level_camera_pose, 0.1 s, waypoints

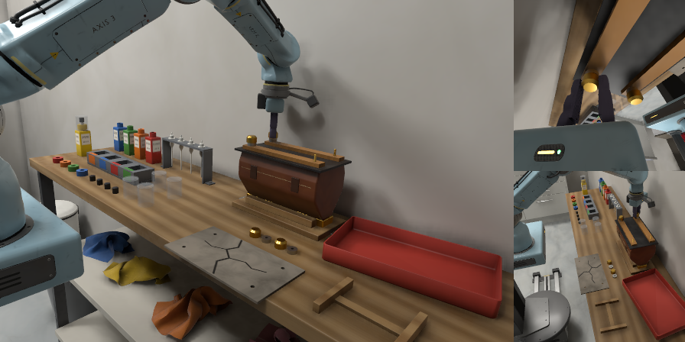R 49 161 893, 0 100 0, -4 0 -100, 23. Base. Camera 350, 1 28 96, 100 -5 0
R512540473500600500496500400023 B500500500

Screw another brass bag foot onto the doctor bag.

R511541474500600500456500410000
